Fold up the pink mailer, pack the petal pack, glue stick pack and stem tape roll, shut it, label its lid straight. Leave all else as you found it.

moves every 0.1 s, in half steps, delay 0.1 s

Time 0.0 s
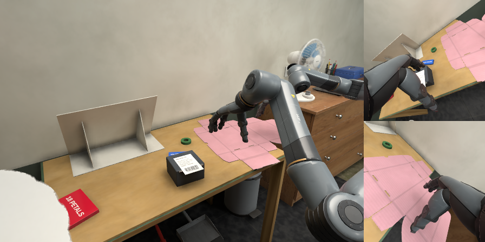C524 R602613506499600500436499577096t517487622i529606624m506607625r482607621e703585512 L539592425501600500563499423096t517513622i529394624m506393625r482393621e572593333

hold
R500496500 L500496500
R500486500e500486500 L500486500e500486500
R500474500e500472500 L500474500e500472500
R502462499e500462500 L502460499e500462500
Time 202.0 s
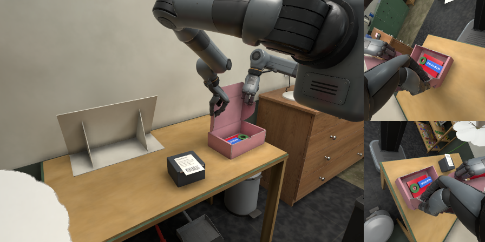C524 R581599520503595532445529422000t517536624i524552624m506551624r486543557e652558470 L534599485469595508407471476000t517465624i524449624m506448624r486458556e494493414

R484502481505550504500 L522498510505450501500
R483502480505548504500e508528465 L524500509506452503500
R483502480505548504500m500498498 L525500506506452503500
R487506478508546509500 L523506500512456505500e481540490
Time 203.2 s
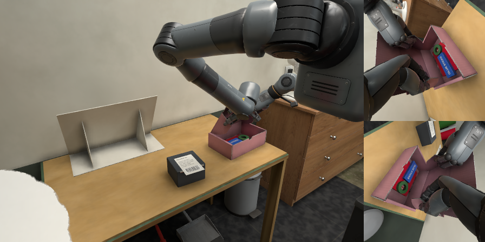C524 R584609504491573568405514473000t517536623i524554624m506551623r486543556e680575429 L548609476440573533440486421000t516465624i524448625m506449623r486458556e494519412

R513520490520486502500 L502520487508512518500
hold
hold
L497500499500500500500t502490497i500504498
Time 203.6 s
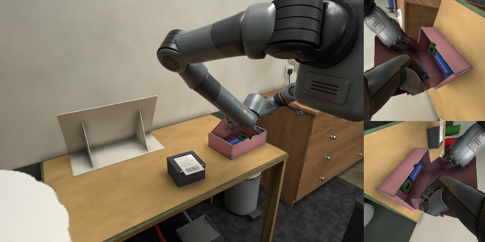C524 R586611503486566574406515469000t517536623i524554624m506551624r486543556e684573426 L548611475436566539437485424000t516465624i524448625m506449623r486458556e495521413

L499498498t501496499i500501499m500501500
Lt500501500i500499500m500499500
L503494494t500501500i500499500
L511472471t500501500i500498500m500498500
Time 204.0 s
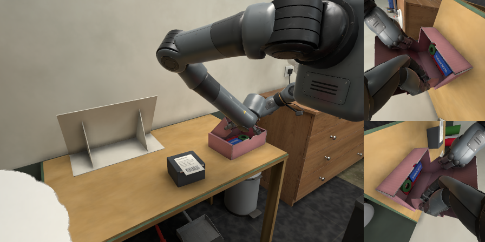C524 R586611503486566574406515469000t517536623i524554624m506551624r486543557e684573426 L548611474437566539437485424002t516467624i524447625m506449623r486458556e494521413

L514450445t500501500i500497500m500497500
R499502498 L500448433t500504499i500495500m500494500
L479460431t501509500i501487501m500488501r500501505e470468460
L474472443t501513500i502483500m500483501
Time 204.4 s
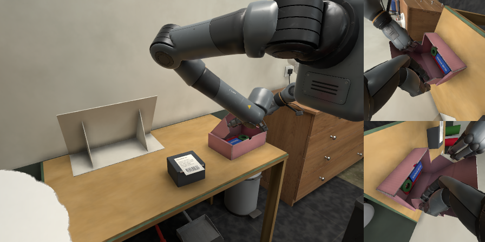C524 R586611503486566574406515469000t517536623i524554624m506551624r486543557e684573426 L549602463437567540437485424009t516470624i524443625m506444623r486458556e491517409

L484474461497502502500t501512500i502484500m500484501r500501505
L512458493486514513500t500506500r500501505
L538438522476528523500m500495500r500501505
L550434531469538530500e538410561
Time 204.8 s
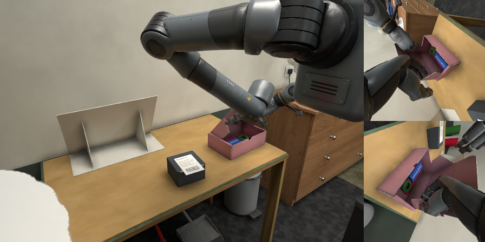C524 R586611503486566574406515468000t517536623i524554624m506551624r486543557e684573426 L549592458435564541431473433040t517482624i526425625m506426624r487460564e488506407

L547438528466544534500m500499500r500500502
L543440526465546532500
L540442525466546529500
L539442523466548529500
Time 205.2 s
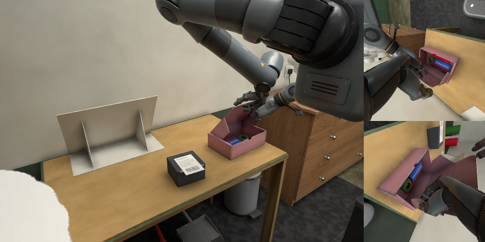C524 R586611503486566574406515469000t517537623i524553624m506552624r486543557e684574426 L558580464435560547424446464040t517482624i526425625m506425624r487460566e496490415

L539442523466550529500
L540442525466550529500
L538442526468550528500
L537442524468550525500
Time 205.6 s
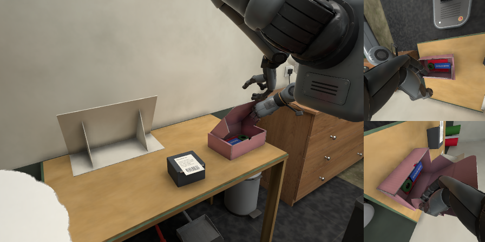C524 R586611503486566574406515469000t517537623i524553624m506552624r486543557e684574426 L567568469442559556433426508040t517482624i526425625m506425624r487460566e511469419

Rt503512496i500496499m500499500 L537440524468550525500
L541434527470548524500
L544434528474542520500
L529458518484526512500
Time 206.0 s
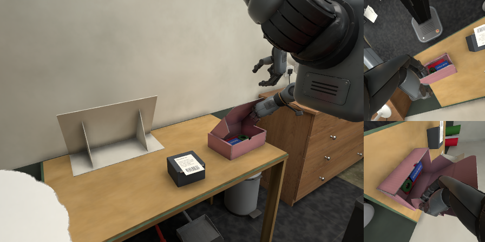C524 R586611503486566574406515469000t517537623i524553624m506552624r486543557e684574426 L576554475453562563457422545040t517482624i526425625m506425624r487460566e524460420

L508486507493510504500
hold
L496500500
hold
